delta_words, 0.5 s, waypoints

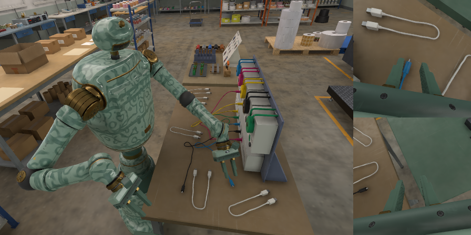R -145 653 377, 61 75 -27, -39 -1 -92, 32. L 207 753 584, 19 76 -62, -96 1 -28, 32. Base. Camera 1674, -3 58 81, 100 5 0

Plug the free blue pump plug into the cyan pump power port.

R right 0 L right 2 down 21 away 2 tipaway 0 B500500500
